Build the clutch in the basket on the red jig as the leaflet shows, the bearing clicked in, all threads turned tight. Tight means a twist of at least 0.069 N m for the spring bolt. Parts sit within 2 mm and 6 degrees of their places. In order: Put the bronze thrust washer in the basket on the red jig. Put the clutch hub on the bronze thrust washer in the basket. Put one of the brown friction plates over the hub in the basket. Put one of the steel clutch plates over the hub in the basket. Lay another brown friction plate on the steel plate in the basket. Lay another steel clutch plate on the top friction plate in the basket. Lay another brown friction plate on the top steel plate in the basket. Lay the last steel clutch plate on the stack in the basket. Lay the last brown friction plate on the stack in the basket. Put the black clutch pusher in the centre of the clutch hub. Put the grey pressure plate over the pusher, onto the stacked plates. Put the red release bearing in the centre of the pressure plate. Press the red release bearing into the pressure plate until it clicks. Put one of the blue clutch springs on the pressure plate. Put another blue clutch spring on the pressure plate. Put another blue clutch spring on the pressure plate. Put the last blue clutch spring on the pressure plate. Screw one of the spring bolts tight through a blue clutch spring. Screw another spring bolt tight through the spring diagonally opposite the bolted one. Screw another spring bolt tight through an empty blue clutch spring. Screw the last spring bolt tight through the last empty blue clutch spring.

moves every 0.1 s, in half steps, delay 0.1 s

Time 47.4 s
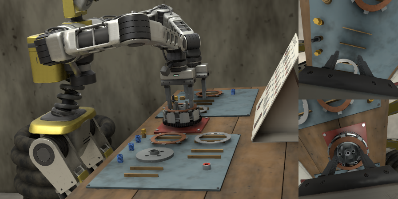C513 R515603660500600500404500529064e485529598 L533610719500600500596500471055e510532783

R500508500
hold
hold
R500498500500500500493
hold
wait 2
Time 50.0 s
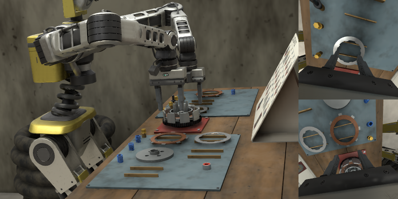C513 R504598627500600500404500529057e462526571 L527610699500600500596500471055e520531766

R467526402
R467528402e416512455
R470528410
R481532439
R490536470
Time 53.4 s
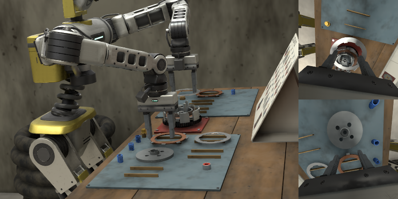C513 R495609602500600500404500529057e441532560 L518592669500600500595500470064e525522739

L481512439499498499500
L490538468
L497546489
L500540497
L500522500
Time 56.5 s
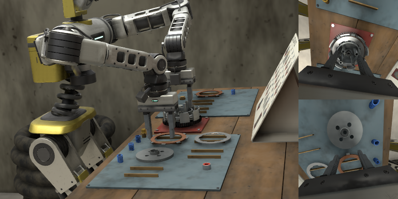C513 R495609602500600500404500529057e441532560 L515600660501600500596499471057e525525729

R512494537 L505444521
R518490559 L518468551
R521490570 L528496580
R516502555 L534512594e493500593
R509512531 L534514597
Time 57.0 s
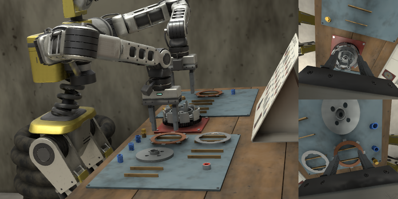C513 R500608616500600500404500529057e454531565 L520594676500600499596499471057e524522747

R504512513 L533514596501500501500
R501504504 L533514596
L534516597
L534516597
L533514596e457510581
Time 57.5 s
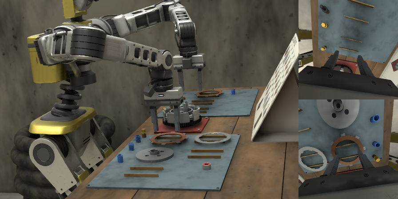C513 R500609618500600500404500529057e455532566 L530598703500600500596500471057e516527772

L533514596
L534514594
L534516597
L534516597
L533514596
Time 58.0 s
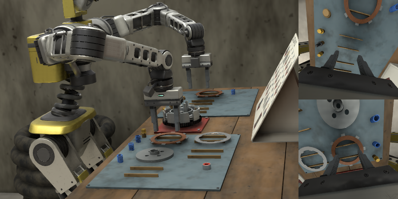C513 R500609618500600500404500529057e455532566 L539602730500600499596500471057e503532791

L533514596
L535514596
L534514594
L530516587
L521522562
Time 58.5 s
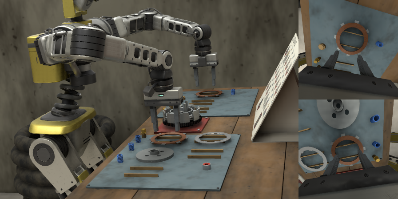C513 R500609618500600500404500529057e455532566 L548606756500600500596500471057e492536800

L513524532e496500501
L506516514e501496499
hold
hold
hold
hold
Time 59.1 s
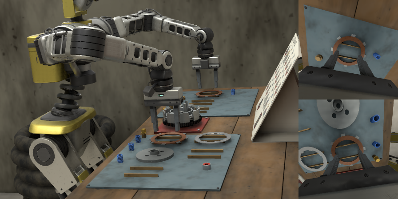C513 R500609618500600500404500529057e455532566 L550609761500600500596500471057e492536800

R503516500
R504532499e510510504
R504532499e510506504
R503522500e506506503 Le500504500
R500512500
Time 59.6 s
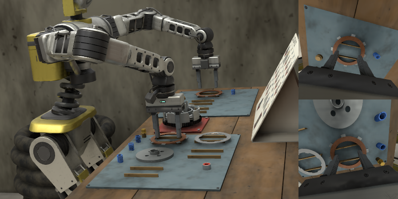C513 R501616618500600500404500529057e457534567 L550609761500600500596500471057e492535800

R500502500500500500512
hold
R500500500500502500500
hold
hold
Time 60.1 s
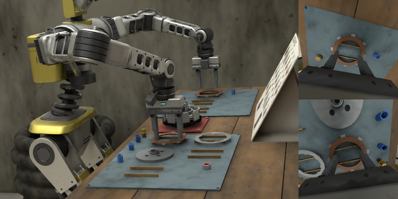C513 R501616618500600500405500530064e457534567 L550609761500600500596500471057e492536800

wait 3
R500480500
R500456500
R500440500
R501434504
R509440528
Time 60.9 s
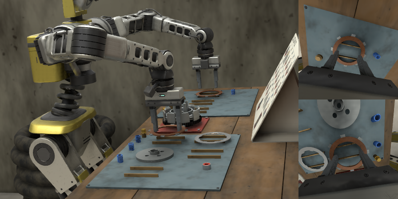C513 R501606618500600500405500530064e455529566 L550609761500600500596500471057e492536800

R516452555
R525466577e560474547
R531476591
R533480598
R530480599
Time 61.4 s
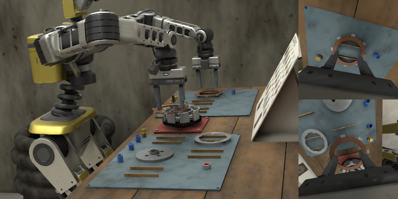C513 R507595637500600500405500530064e471523580 L550609761500600500596500471057e492536800

R531480597
R528486591
R519512566
R512538537
R506546514e514518520
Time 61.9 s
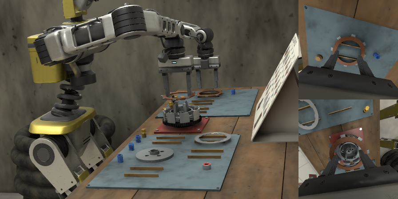C513 R514594659500600500405500530064e484525597 L550609761500600500596500471057e492536800

R501542504
R500524500
hold
hold
hold
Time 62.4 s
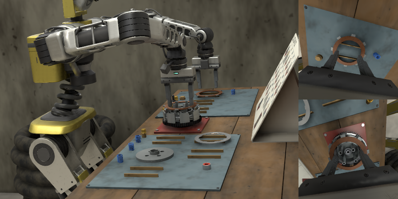C513 R515601660500600500405500530064e484527598 L550609761500600500596500471057e492536800

hold
R500500500
R500502500
R500504500500498500500
R499508501
R499510501
R500510500
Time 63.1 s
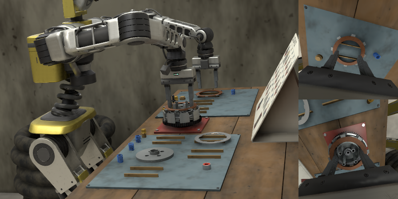C513 R515603660500600500404500529064e485528598 L550609761500600500596500471057e492536800

R500510500
R500508500
R500504500
hold
R500500500500500500493
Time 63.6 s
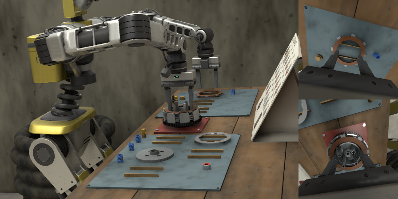C513 R515605660500600500404500529064e485529598 L550609761500600500596500471057e492536800

hold
hold
hold
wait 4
R500480500
R500458500
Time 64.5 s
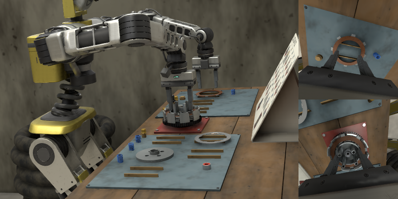C513 R515603660500600500404500529057e485528598 L550609761500600500596500471057e492536800

R500442497
R504440490
R515462462
R524494432500498500497
R531516413
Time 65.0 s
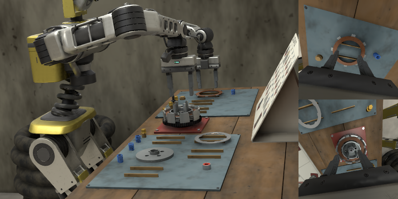C513 R518592652500600500404500529054e480523592 L550609761500600500596500471057e492536800

R534526408
R534530408
R534528408500498500500
R534528408e480516472
R535530406e483516478
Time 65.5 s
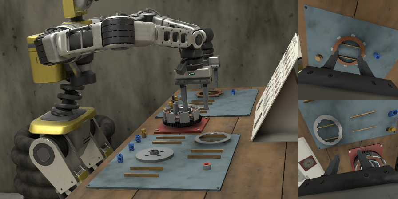C513 R527600627500600501404500527054e473529581 L550609761500600500596500471057e492536800

R532530409499498499500e483516480
R530532417
R520534447
R508536477
R503524494
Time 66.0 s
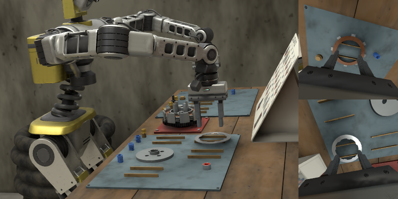C513 R533609609500600500404500527054e471534578 L550609761500600500596500471057e492537800

hold
hold
hold
hold
R503514500
R504528499
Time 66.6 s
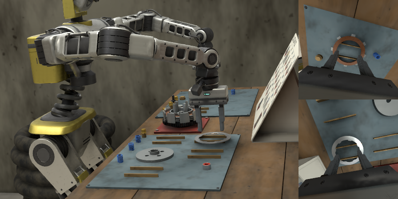C513 R534611609500600500404500527054e471535578 L550609761500600500596500471057e492537800

R504530499
R503522500
R500512500
R500502500500500500516
R500500500500502500500
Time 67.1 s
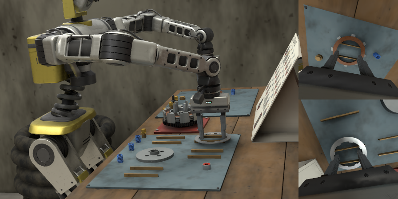C513 R534616609500600500404500527059e472538579 L550609761500600500596500471057e492537800

hold
hold
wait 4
R500480500
R499460501
R497444506
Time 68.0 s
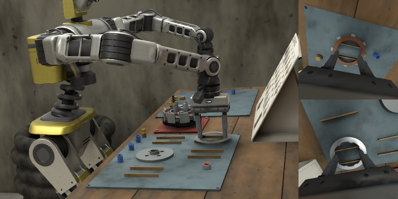C513 R534613609500600500404500527064e472536579 L550609761500600500596500471057e492537800

R493442518
R484450546500502500500
R473464571
R467472585
R466474590
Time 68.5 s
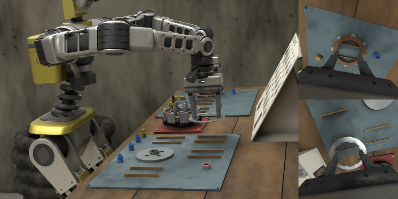C513 R530600621501600500404501528064e472529580 L550609761500600500596500471057e492537800

R466476590e522476529
R466476590
R466476590501502501500
R466476590
R467480585
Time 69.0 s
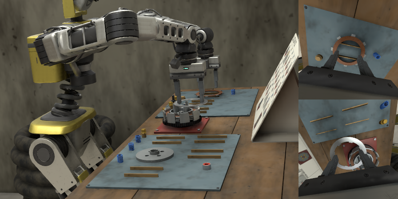C513 R520593646500600500404500529064e479524590 L550609761500600500596500471057e492536800

R470488580500500500500
R481516554
R490542524
R497548506
R499540501
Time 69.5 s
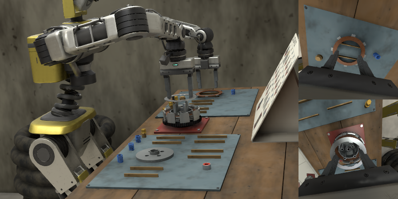C513 R515597660500600500404500529064e484526597 L550609761500600500596500471057e492536800

R500522500
hold
hold
R500500500
hold
R500504500
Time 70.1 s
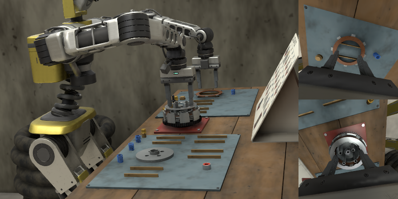C513 R515601660500600500404500529064e484528598 L550609761500600500596500471057e492536800

R500506500500498500500
R500508500
R500510500
R500510500
R500510500
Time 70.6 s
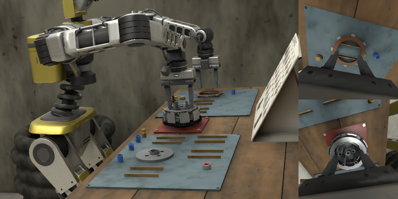C513 R515604660500600500404500528064e485529598 L550609761500600500596500471057e492536800

hold
hold
R500500500500500500493
hold
hold
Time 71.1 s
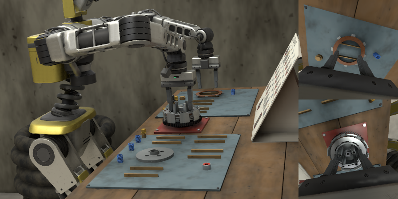C513 R515605660500600500404500528057e485529598 L550609761500600500596500471057e492536800

hold
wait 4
L501516499
L504532499
L504532499
L501522499
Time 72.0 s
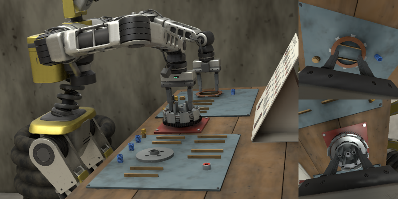C513 R515605660500600500404500528057e485529598 L550614760500600500596500471057e494537799

L500512500
L500504500500500500513
L500500500500502500500
hold
hold
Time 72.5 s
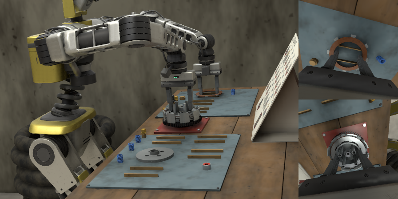C513 R515605660500600500404500528057e485529598 L550616760500600500595500470059e494537798

hold
hold
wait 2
R500480500e497482500 L500478500
R500460500 L497458494
R497444497 L488456469
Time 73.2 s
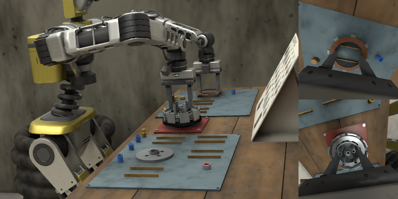C513 R515600660500600500404500528057e484526598 L550611760500600500595500470064e493537799

R496442487 L481462439
R487464459 L472472417e524480481
R476492430500500500491 L466480406
R470508413 L464482402
R469516409 L464486402
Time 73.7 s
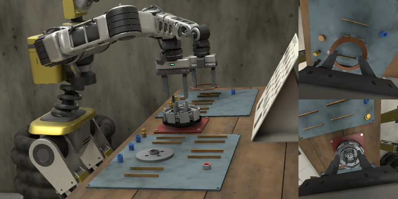C513 R510593647501600500404501528048e475523585 L542604738500600500595500470064e500532793

R469520409e440504433 L466486403
R467520407 L466484403
R467518407500502500500 L466484400
R466520409 L464486402
R467520410 L466484403
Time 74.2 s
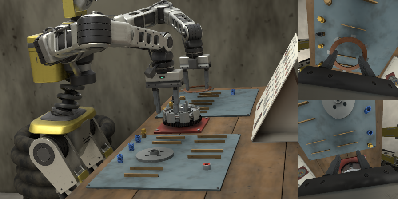C513 R501598621501600501404501529048e455526567 L533600710500600500595500470065e514527777

R469520409 L466484403
R467518407 L464484402
R467518407e420514473 L466484400e531482408
R470518410e425512480 L466484403e524480406
R472520417 L467484404e517486405
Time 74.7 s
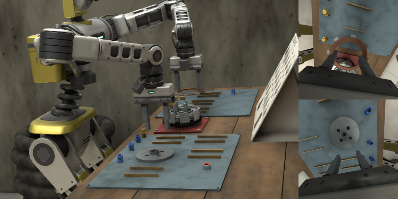C513 R492604596501600501404500529048e433531558 L523595683500600501595500470065e523523753

R481524442 L466484403e511490405
R490526470 L466488406e504492407
R497516489 L475508425
L482528449
L491538475
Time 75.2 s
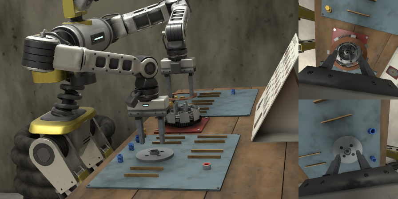C513 R489608587500600500404500529048e426534557 L515596661500600501595501470065e525523730

L498538493
L500524500
R500500500 L501508501
hold
hold
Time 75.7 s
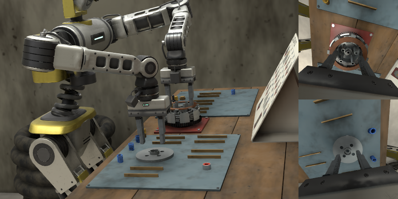C513 R489608587500600500404500529048e426534557 L515601660500600500595500470065e525526728

hold
L500502500
L500506500
L500508500
L500510500
L500510500
L500510500
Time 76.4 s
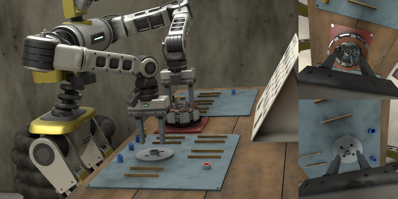C513 R489608587500600500404500529048e426534557 L515604660500600500595500470065e525527728

hold
hold
L500500500499500499493
hold
hold
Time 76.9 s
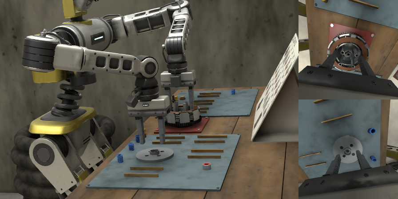C513 R489608587500600500404500529048e426534557 L515605660500600500595500470058e525528728

hold
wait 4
L500480500
L499458501
L499444507
L499444521
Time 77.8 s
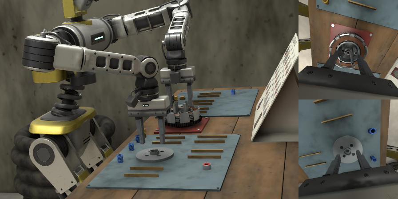C513 R489608587500600500404500529048e426534557 L515599660500600499595500470058e525524730

L498464554
L494492584501500501470
L493506599
L496510602e486500601
L495510603e476498599
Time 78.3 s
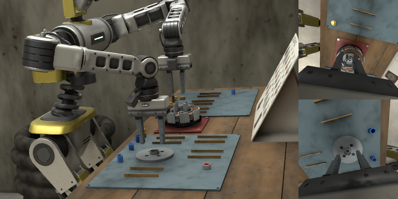C513 R489608587500600500404500529048e426534557 L513593680500600500595500470028e523521752

L493510602
L493510602
L495510603
L495510603
L495510601
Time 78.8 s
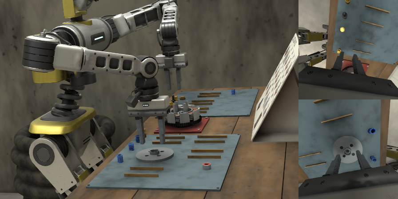C513 R489608587500600500404500529048e426534557 L512596708500600499595500470028e510526782

L495510601501498499500
L496512593
L497520567
L498524537501500501500
L499516513
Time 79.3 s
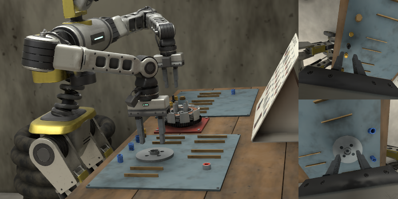C513 R489608587501600500404500529048e426534557 L510600731500600499596499471028e490535801

L500504503
hold
hold
L504512499
L506526497
L504530499
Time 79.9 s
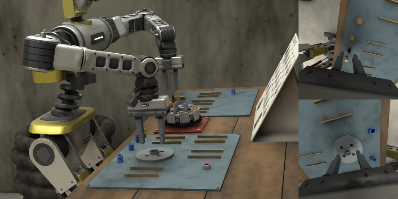C513 R489608587500600500404500529048e426534557 L511603732500600500596500471028e491536800

L501528499e508498494
L500524500
L500516500
L500510500
hold
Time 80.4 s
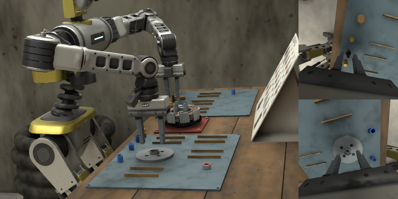C513 R489608587501600500404500529048e426534557 L511610732500600500596500471028e493536799

hold
L500498500500500500479
hold
hold
hold
